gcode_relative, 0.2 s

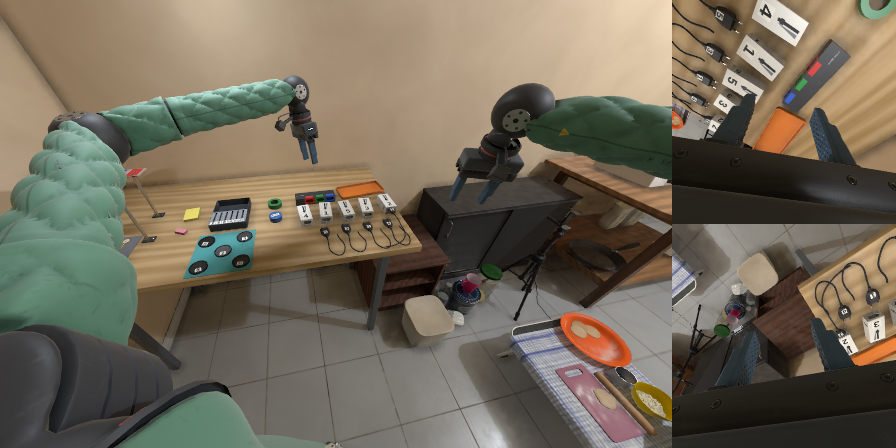R 708 -85 243, 18 8 -98, -23 97 3, 58. L 820 422 218, 0 -16 -99, 57 81 -14, 61. Camera 141 35 548, 71 30 -64, 39 -92 0

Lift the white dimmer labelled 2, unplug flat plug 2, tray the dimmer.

T1 G91 G1 X23.7 Y26.9 Z-8.9 A0.8 B-2.3 C3.3 S57.9
T2 G91 G1 X19.2 Y-20.5 Z-8.6 A-2.4 B-0.9 C-7.9 S61.4
